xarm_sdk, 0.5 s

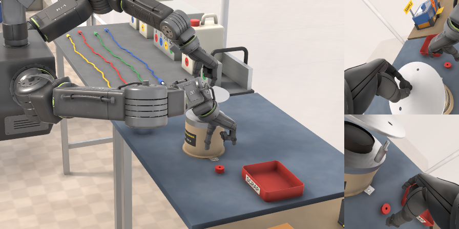R 566 -241 89, 1 1 -100, 100 0 1, 50, tips 13 -3 104, 13 81 105, 6 37 62, -8 34 55, -18 33 49. L 581 -90 211, 0 1 -100, -87 49 0, 8, tips 13 -25 104, 13 -53 105, 6 -37 54, -8 -34 48, -18 -34 43. Base. Camera -124 -1529 836, 35 84 -41, 93 -37 2
right.set_servo_cartesian([565.9, -241.4, 89.2, 179.6, -0.4, 90.1])
right.set_gripper_position(525)
right.move_thumb(13.0, -3.2, 104.3)
right.move_index(12.5, 81.4, 105.3)
right.move_middle(5.7, 36.9, 62.1)
right.move_ring(-8.0, 34.1, 55.1)
right.move_little(-18.0, 33.2, 49.5)
left.set_servo_cartesian([580.9, -90.2, 210.9, 179.9, 0.3, -119.6])
left.set_gripper_position(81)
left.move_thumb(13.0, -25.0, 103.8)
left.move_index(12.7, -53.4, 105.0)
left.move_middle(5.6, -37.0, 54.3)
left.move_ring(-7.9, -34.2, 48.2)
left.move_little(-17.8, -33.8, 43.4)
base.move(0.0, 0.0, 0.0)

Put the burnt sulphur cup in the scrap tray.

right.set_servo_cartesian([576.6, -143.1, 166.1, 179.8, -0.3, 90.2])
right.set_gripper_position(523)
right.move_thumb(12.9, -3.1, 104.4)
right.move_index(12.6, 81.6, 105.3)
right.move_middle(5.7, 36.9, 62.2)
right.move_ring(-8.0, 34.2, 55.1)
right.move_little(-17.8, 33.2, 49.5)
left.set_servo_cartesian([593.1, 26.5, 220.8, 179.9, 0.2, -119.6])
left.set_gripper_position(0)
left.move_thumb(14.0, -40.3, 98.8)
left.move_index(14.9, -38.2, 99.5)
left.move_middle(5.6, -37.8, 53.0)
left.move_ring(-9.0, -35.9, 46.7)
left.move_little(-18.0, -35.3, 43.0)
base.move(-0.1, 0.1, 0.0)
